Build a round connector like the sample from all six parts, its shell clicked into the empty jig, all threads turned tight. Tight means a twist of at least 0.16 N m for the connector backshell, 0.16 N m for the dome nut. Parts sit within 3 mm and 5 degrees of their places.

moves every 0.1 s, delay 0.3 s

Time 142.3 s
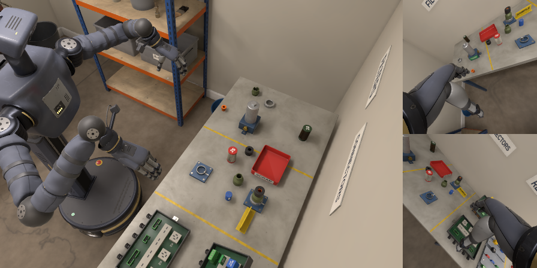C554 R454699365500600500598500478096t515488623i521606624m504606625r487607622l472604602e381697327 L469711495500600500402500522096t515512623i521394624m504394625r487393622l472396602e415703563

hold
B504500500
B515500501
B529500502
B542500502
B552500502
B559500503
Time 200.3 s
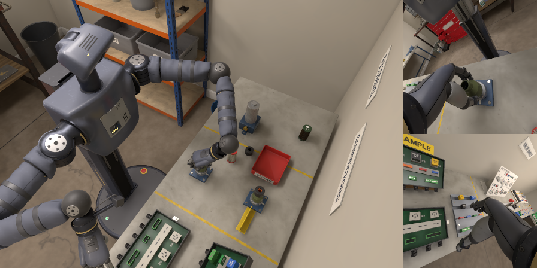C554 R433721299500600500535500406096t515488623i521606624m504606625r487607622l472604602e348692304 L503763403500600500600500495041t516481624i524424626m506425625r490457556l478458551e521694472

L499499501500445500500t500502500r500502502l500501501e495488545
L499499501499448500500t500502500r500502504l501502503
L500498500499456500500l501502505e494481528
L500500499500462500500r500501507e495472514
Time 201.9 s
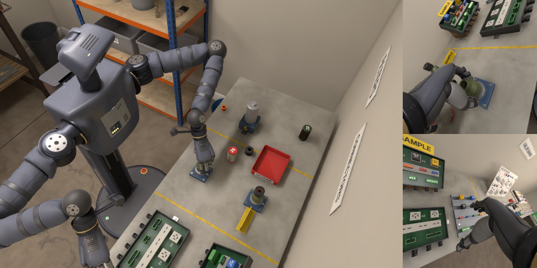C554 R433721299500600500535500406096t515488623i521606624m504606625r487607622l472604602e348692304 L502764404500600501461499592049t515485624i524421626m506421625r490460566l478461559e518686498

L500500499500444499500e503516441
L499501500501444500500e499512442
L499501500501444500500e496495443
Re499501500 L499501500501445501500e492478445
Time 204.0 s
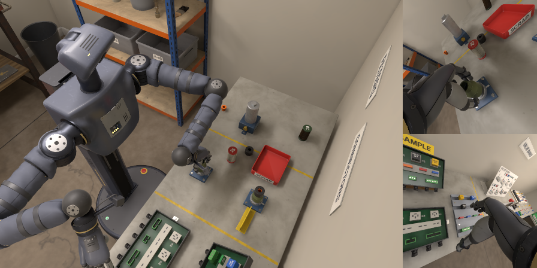C554 R434721299500600500535500406096t515488623i521606624m504606625r487607622l472604602e348692304 L503764403500600500439500421049t515485624i524421626m506421625r490460566l479461560e518699452

Lt500496500i500506500m500504500
Lt500501500i500501500m500504500
Lt500498499i500502499m500501500
Lt501489498i499505499m500503499r500500498l500500498
Lt502480496i499510498m500507498r500500497
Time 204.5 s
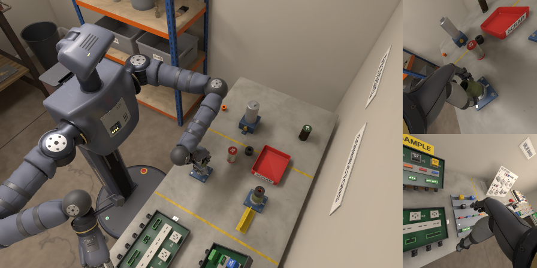C554 R433721299500600500535500406096t515488623i521606624m504606625r487607622l472604602e348692304 L503764403500600500437500423041t515482625i524426626m506426625r490460566l479461560e518697452

Lt502477495i499511498m500509497l501500497
Lt502479495i499511498r500500497l501500497
Lt502479495i499512497m500510497r500500497
Lr500500497l500500498
Lr500500497l500500498
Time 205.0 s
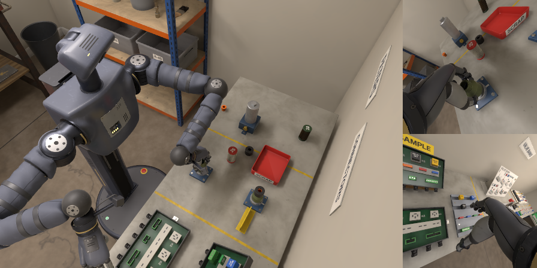C554 R433721299500600500535500406096t515488623i521606624m504606625r487607622l472604602e348692304 L503764403500600500437500423038t515479624i524427625m506427625r490460563l479461557e518697452

hold
L500500500500501500500t502478495r500499497l500499498
L500500500500517500500e502484503
L500500500500540500500
L500500500500554500500i498512498r499499498l500499498e506475522
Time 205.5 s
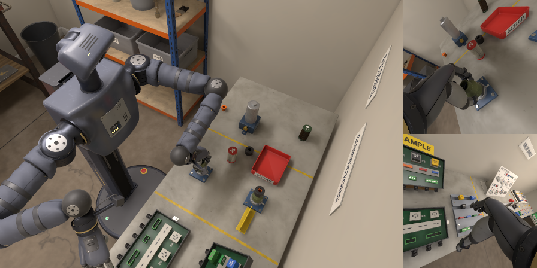C554 R433721299500600500535500406096t515488623i521606624m504606625r487607622l472604602e348692304 L503764403500600500437500423037t515480624i524427625m507427625r490460559l479461554e518697452

L501500501500558500500
L501500500500558500500e505479538
L501500500500558500500r500498499l500499499
L500500500500558500500e501482553
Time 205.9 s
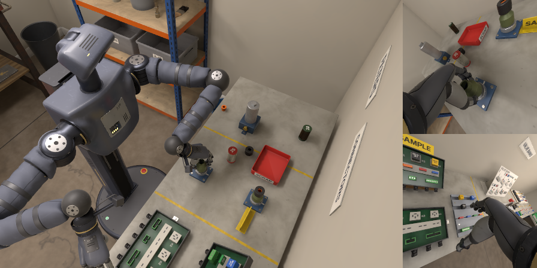C554 R433721299500600500535500406096t515488623i521606624m504606625r487607622l472604602e348692304 L503764403500600500404500472037t515479624i524427625m507427625r490459557l479459552e519690457

L500500500500558500500
L500500500500558500500e494483552
L500500500500558500500
L500500500499545500500
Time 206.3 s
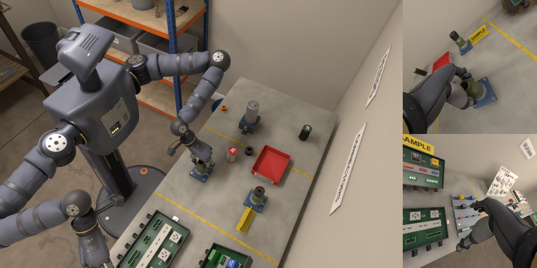C554 R433721299500600500535500406096t515488623i521606624m504606625r487607622l472604602e348692304 L503764403500600500416500554037t515480624i524427626m506427625r490457556l478458551e521682476

L500500500499526501500e495482506
L500500500500514501500
L500500500500512500500
L500500500500512500500
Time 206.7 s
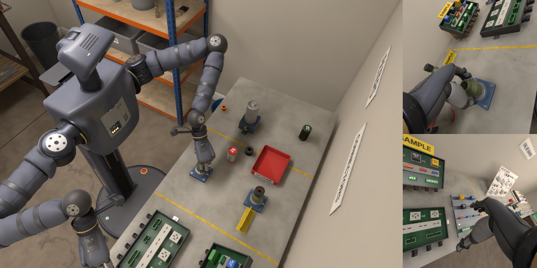C554 R434721299500600500535500406096t515488623i521606624m504606625r487607622l472604602e348692304 L503764403501600500473500596037t515479624i524427626m506427625r490457556l478458550e518674492

L500500500500511500500
L500500500500511500500
L500500500500512501500e496485487
L500500500501512500500e497491491
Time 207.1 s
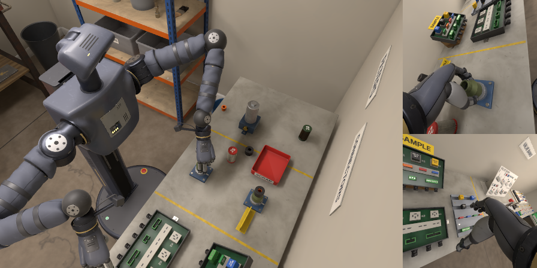C554 R433721299500600500535500406096t515488623i521606624m504606625r487607622l472604602e348692304 L503764403500600500491500600037t516479624i524427626m506427625r490457556l478458550e517668490

L500500500500512500500e499498496
L500500501500512500500e501504502
L500500500500512500500
L499500500500512500500
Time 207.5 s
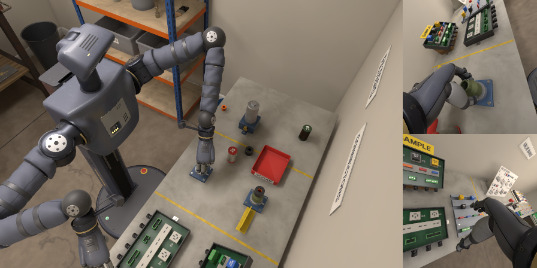C554 R433722299500600500535500406096t515488623i521606624m504606625r487607622l472604602e348692304 L503764403500600500508500600037t516479624i524427626m506427625r490457556l478458550e515662485

L499500500500512500500
L500500500500511500500
L500500500500511500500e504526512
L499500500500512500500
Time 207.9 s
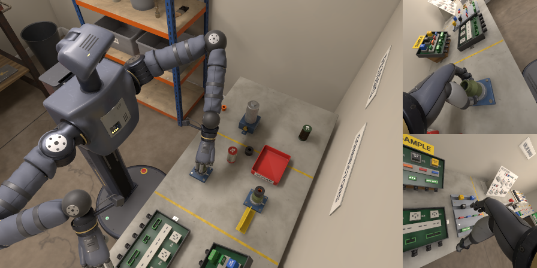C554 R434721299500600500535500406096t515488623i521606624m504606625r487607622l472604602e348692304 L503764403500600500525500597037t516480624i524427626m506427625r490457556l478458550e517669490

L500500501500512500500e502522507
L500500501500511500500
L499500500500512500500e502522503
L499500500500525500500
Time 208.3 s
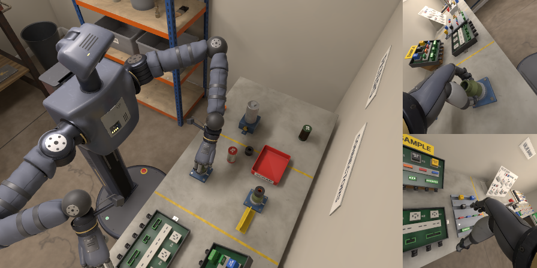C554 R434721299500600500535500406096t515488623i521606624m504606625r487607622l472604602e348692304 L503764403500600500541500591037t516480624i524427626m506427625r490457556l478458550e518679494

L500501501500541500500
L500501501500552500500
L500500500500557500500e506511455
L500500500500558500500
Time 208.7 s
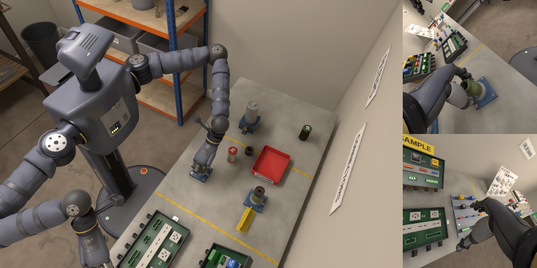C554 R433721299500600500535500406096t515488623i521606624m504606625r487607622l472604602e348691304 L503764403500600500566500575037t515479624i524427626m506427625r490457556l478458550e519688494

L500500501500558500500t501479495i499511498e500502447
L499500501501544500500t500490498i499505499m500504499
L499500501501522500500t500501500i500499500m500499500
L500500501500505500500t500502500i500498500m500498500
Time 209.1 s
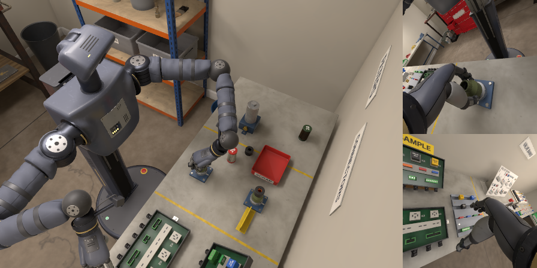C554 R433722299500600500535500406096t515488623i521606624m504606625r487607622l472604602e348693304 L503764403500600499600500502037t516480624i524427626m506427625r490457556l478458550e522695477

L500500501500495499500t500502500i500497500m500497500
L500500501500479499500t500503500i500496500m500496500
L500500500500459500500t500504500i500495500m500496500r500502502l500501502e502498535
L501500501500447500500r500501504l500501503
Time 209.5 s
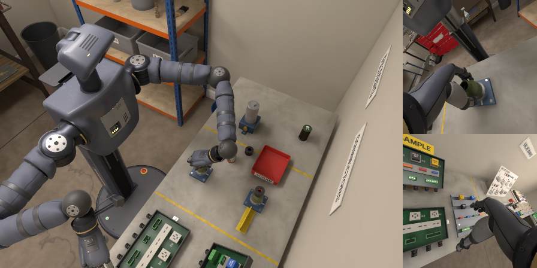C554 R433721299500600500535500406096t515488623i521606624m504606625r487607622l472604602e348692304 L503764403499600500597501474042t516482625i524426626m506426625r490457556l478458550e521695467

L501500502500443500500t500501500i500498500r500502507l501502506e498493550
L500500501499445500500r500501506l501501503
L500499500499449500500r500500504e493485539
Re500500500 L500499499499454500500r500500502l500500502
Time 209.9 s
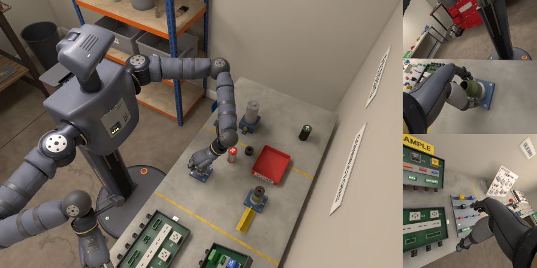C554 R433722299500600500535500406096t515488623i521606624m504606625r487607622l472604602e348692304 L503764403500600501594500534050t515486625i524421626m506422625r490458558l478459553e522694480

L499499499500464500500r500500502
L499499500500472500500e497475504
L500501501500475500500r500500502l500500502
L500500501500476500500r500501501e497483499
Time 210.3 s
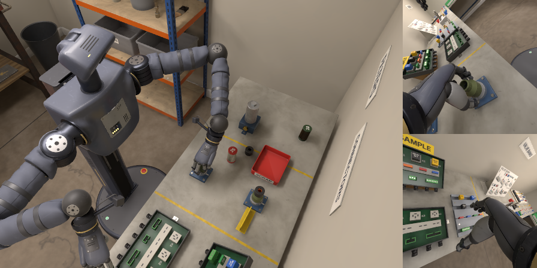C554 R433721299500600500535500406096t515488623i521606624m504606625r487607622l472604602e348693304 L503764403500600500549500587050t515486625i524421626m506421625r490459564l478460556e519688495

L499500500500475500500e498503506
L499499500500473500500e499522512
L501499500500470500500l501501501
L502500500500470500500
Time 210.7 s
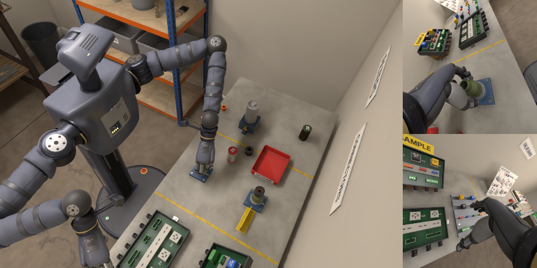C554 R433722299500600500535500406096t515488623i521606624m504606625r487607622l472604602e348692304 L503764403500600500515500599050t515486625i524421626m506421625r490460566l478460559e518679496

L501500500500464500500
L500500499500456499500
Re500499500 L500500498499449499500e508520466
L500500499499445500500
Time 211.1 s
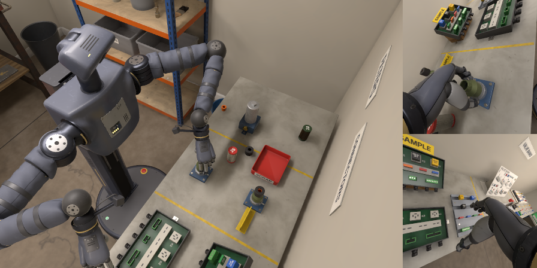C554 R433721299500600500535500406096t515488623i521606624m504606625r487607622l472604602e348693304 L503764403500600501472499596050t515486625i524421626m506421625r490460566l479461560e518688500

L500500499500443500500e506517443
L499500500501442500500
L499500500502443500500e498503438
L498501500502443500500e495479437
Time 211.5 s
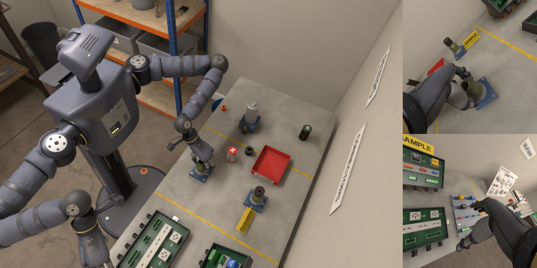C554 R433721299500600500535500406096t515488623i521606624m504606625r487607622l472604602e348692304 L503764403499600499414500550050t515486625i524421626m506421625r490460566l479461560e521696488

Re500500500 L500500500502450499500e493467448
Re499500500 L500499500501466499500e493474467
L500499500501481500500t500495500i500505500m500504501e495484482
Re500500500 L500500501500491501500e497489491
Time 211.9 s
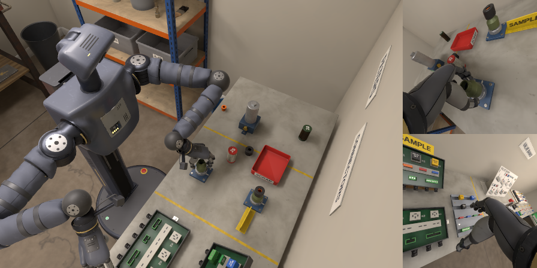C554 R433722299500600500535500406096t515488623i521606624m504606625r487607622l472604602e348692304 L503764403500600499405500470050t515486625i524421626m506421625r490460566l479461560e520697463

L500500501500496501500t499495500i500506500m500505500
Lt499496500i500506500m500506500
Lt500501500i500506500m500506500
Lt500496499i499503499m500502499
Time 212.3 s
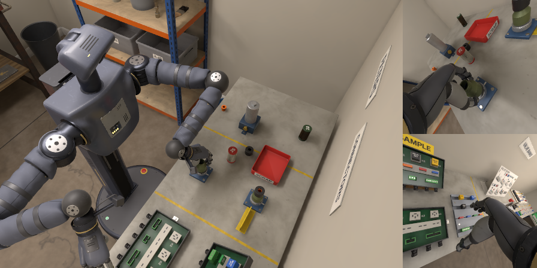C554 R433721299500600500535500406096t515488623i521606624m504606625r487607622l472604602e348693304 L503764403500600500416500447042t516482625i524425626m506425626r490460566l479461560e518689454

Lt501488498i499506499m500505498r500499498l500500498
L499500500500511500500t501479496i499509498m500508497r500500497
L500500500500533500500t502477495i499511498m500510497l501500497e503484515
L500500500500551500500i499513497m499512496r500500497
L500500500500557500500r500500497l501499497e505481538
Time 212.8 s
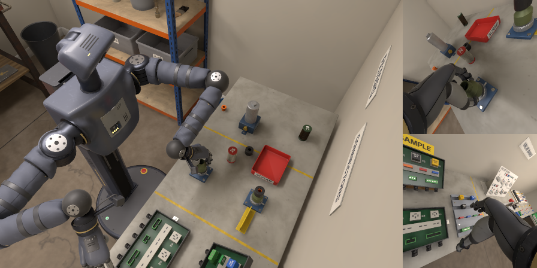C554 R434721299500600500535500406096t515488623i521606624m504606625r487607622l472604602e348692304 L503764403500600500416500446039t515481624i524427626m506427625r490460565l479461559e518689454

L501500500500558500500r500500497e504482548
L500500500500558500500t501478495m500511497r500500497l500500498
L500500500500558500500r500500497l500500498e498485556
L500500500500558500500e494482549
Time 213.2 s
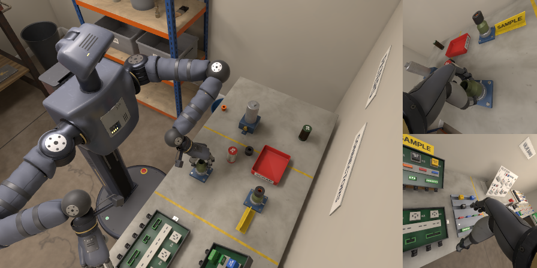C554 R433721299500600500535500406096t515488623i521606624m504606625r487607622l472604602e348692304 L503764403500600500400500506037t515480624i524428626m506428625r490460562l479461556e520682464

L500500501499553500500
L500500501499542501500r499499498l500499498e492478516
L500500500500533501500
L500500500500529500500
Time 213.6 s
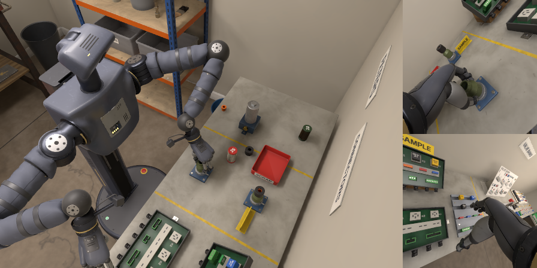C554 R434721299500600500535500406096t515488623i521606624m504606625r487607622l472604602e348692304 L503764403500600501440500580037t516480624i525428625m506428625r491460558l479460553e519675485

L500500501500525500500r500498499l500499499e494479487
L500500501500518501500e497491493
L500500500500513501500e500499498
L501500500500512500500e501503501
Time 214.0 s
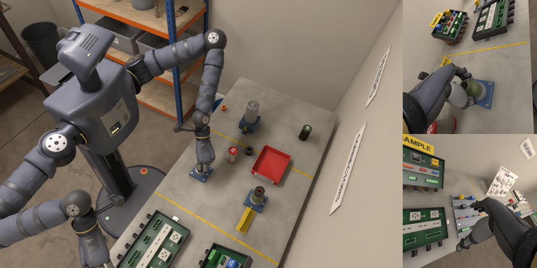C554 R434721299500600500535500406096t515488623i521606624m504606625r487607622l472604602e348692304 L503764403500600500490500600037t515480624i525428625m506428625r490459557l479459551e516664486

L500500500500512499500e503509506
L500500500500512500500e506522515
L500500500500512500500
L500500501500512500500
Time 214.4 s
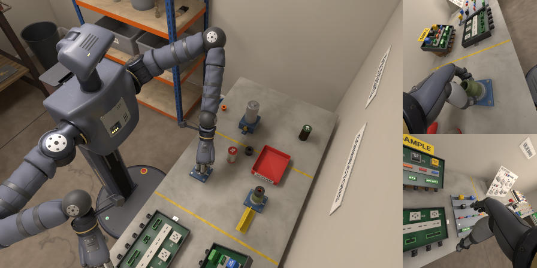C554 R433721299500600500535500406096t515488623i521606624m504606625r487607622l472604602e348692304 L503764403500600500513500599037t515480624i525428625m506428625r490458556l478458551e515662485

L500500501500512500500
L500500500500511500500
L500500501500516500500
L500500501500527500500
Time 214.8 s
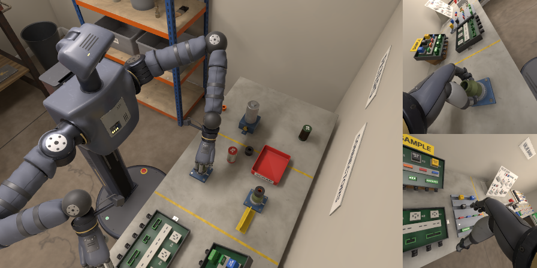C554 R434721299500600500535500406096t515488623i521606624m504606625r487607622l472604602e348692304 L503764403500600500530500595037t516480625i525428625m506428625r490458556l478458551e518672491

L500500501500537500500e506529489
Re500501500 L500500501500545500500
L500501500500552500500e506517462
L500500500500557500500
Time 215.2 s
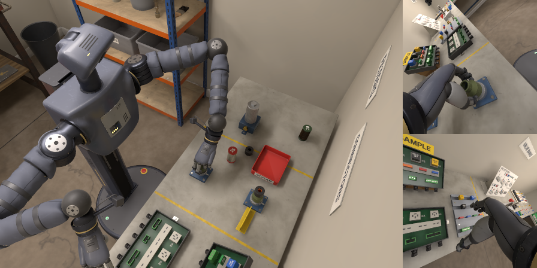C554 R433721299500600500535500406096t515488623i521606624m504606625r487607622l472604602e348692304 L503764403500600500554500584037t515480625i525428625m506428625r490458556l478458551e519682493

L500500500500559500500e502507448
Re500500500 L500500500500559500500e498501447
L500500500501559500500
L500500500501546500500t500489498i499506499m500505499e494498461
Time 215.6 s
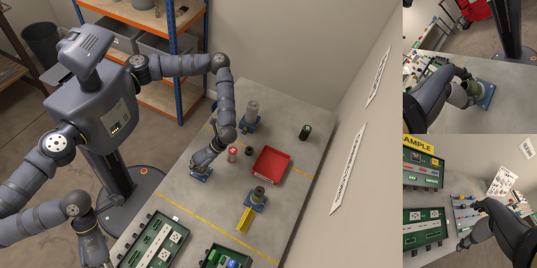C554 R433721299500600500535500406096t515488623i521606624m504606625r487607622l472604602e348692304 L503764403500600500596500527037t515480625i525428625m506428626r490458556l478458551e522691480

L500500500501524499500t500499500i500499500m500500501
L500500501500506499500t499501500i500499500m500498500
L500500501500496499500t499503500i500498500m500497500
L500500501500482500500t499503500i500497500m500496499
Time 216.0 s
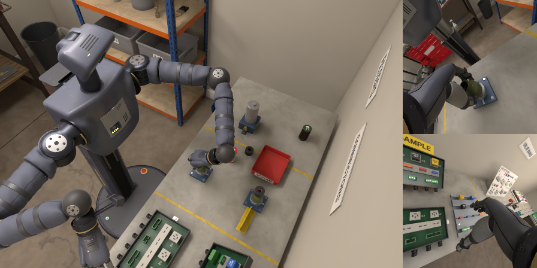C554 R433721299500600500535500406096t515488623i521606624m504606625r487607622l472604602e348692304 L503764403499600500586501450037t516480625i525428625m506428626r490458556l478458551e520691460

L500500500500462500500t500505500i500495500m500495500r500501502l500501501e505503529
L501501501500449500500t500503500i499496500r500503503l501503503
Re500500500 L500500502500445500500m500498500r500501506l501502505e503497548
L500500502500444500500r500501504
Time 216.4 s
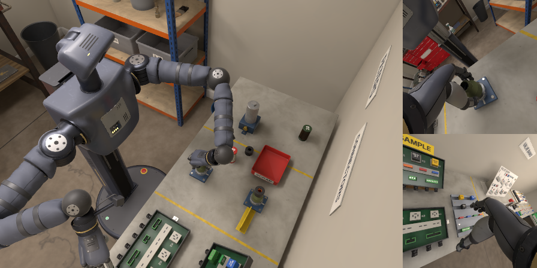C554 R433721299500600500535500406096t515488623i521606624m504606625r487607622l472604602e348692304 L503764403500600500589500454044t515483625i525425626m506424626r490458556l478458551e520691461

L500499500500444499500t500499500r500500503e497490547
L500499500499447500500r500500502l500499503e494484542
Re501501500 L499499500499452500500r500500502l500500504
L500500500500457500500r500500502
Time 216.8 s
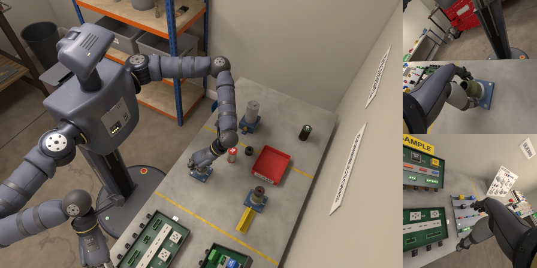C554 R434721299500600500535500406096t515488623i521606624m504606625r487607622l472604602e348692304 L503764403500600501596500530050t515486625i524421626m506421626r490460561l479461555e522690480

L500499500499468500500r500500502
L499500500499480500500r500500502
L500500500500487500500r500500502
L500500500500488500500
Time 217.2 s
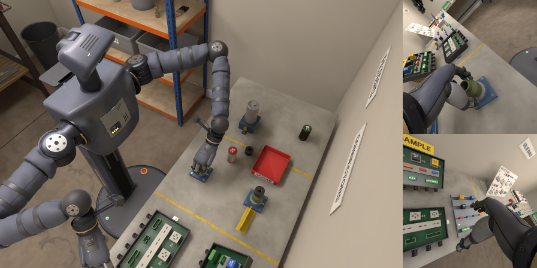C554 R434721299500600500535500406096t515488623i521606624m504606625r487607622l472604602e348692304 L503764403500600501552499585049t515485625i524421626m506421626r490460564l479461559e519681493

L500500500500488500500
L500500500500488500500
L500500500500488500500e494473481
L499500500500488500500e496484489
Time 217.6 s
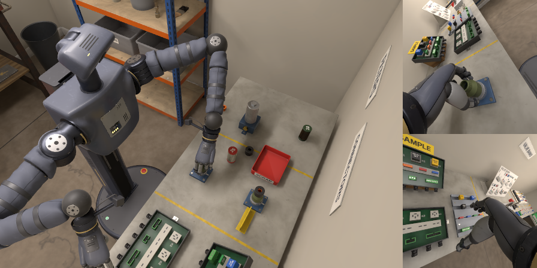C554 R434721299500600500535500406096t515488623i521606624m504606625r487607622l472604602e348692304 L503764403500600500530500596049t515485625i524421626m506421626r490460566l479461560e518673492

L498500500501488501500
L499500500501482500500
L501500501500472500500
L503500501499464499500e505545519
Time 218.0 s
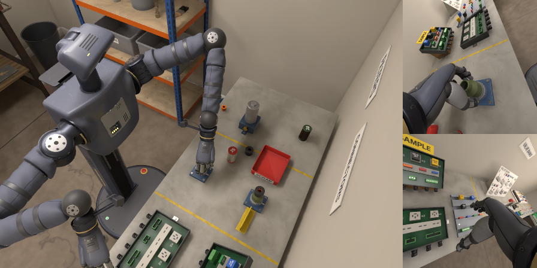C554 R433721299500600500535500406096t515488623i521606624m504606625r487607622l472604602e348692304 L503764403500600500513500599049t515485625i524421626m506421626r490460566l479461560e516664486

L502499500500458499500
L500499498500451499500e508526481
L500499498500446500500
L500500499500444500500e507517449
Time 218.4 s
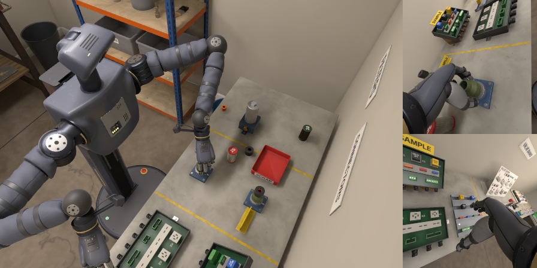C554 R434721300500600500535500406096t515488623i521606624m504606625r487607622l472604602e348692304 L503764403500600500476499597049t515485625i524421626m506421626r490460566l479461560e518680496

L499501500500444500500e504513442
L499501500501444499500e500508440
L499501500501445499500e496510444
Re500500500 L498500499501445500500e493497448
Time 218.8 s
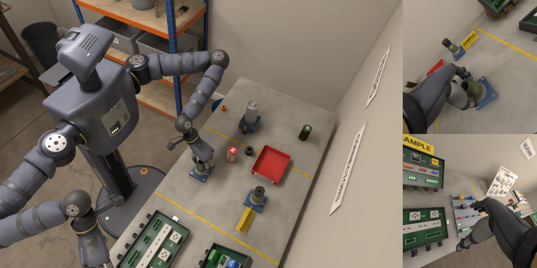C554 R433721299500600500535500406096t515488623i521606624m504606625r487607622l472604602e348692304 L503764403499600500415499553049t515485625i524421626m506421626r490460566l479461560e521690483

L498500500501454501500e492484459
L499499500502470500500t500499500i500501500m501501500e493482472
L500500501501484500500t500495500i500505500m501505500e494489483
L500500501501492500500
